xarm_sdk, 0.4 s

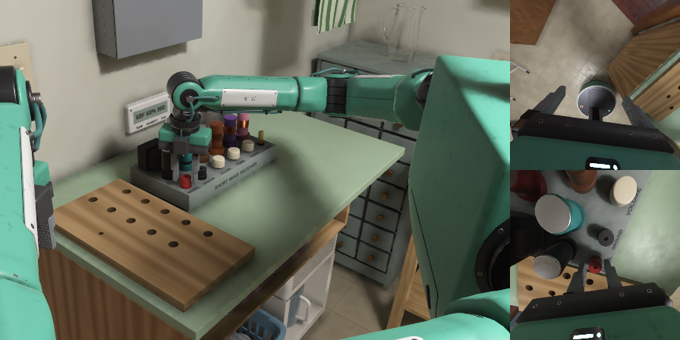R 579 -439 978, 0 0 -100, -100 -1 0, 34. L 622 135 1165, 0 0 -100, 0 -100 0, 110. Base. Camera 310 555 1572, 9 -87 -49, -99 -14 6
right.set_servo_cartesian([578.7, -438.7, 977.7, -179.8, 0.3, -89.5])
right.set_gripper_position(263)
left.set_servo_cartesian([622.3, 135.1, 1164.7, -179.9, 0.1, 0.0])
left.set_gripper_position(850)
base.move(0.0, 0.0, 0.0)

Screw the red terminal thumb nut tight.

right.set_servo_cartesian([579.2, -438.6, 1017.8, -179.8, 0.3, -89.6])
left.set_servo_cartesian([622.4, 135.3, 1164.8, -180.0, 0.0, 0.0])
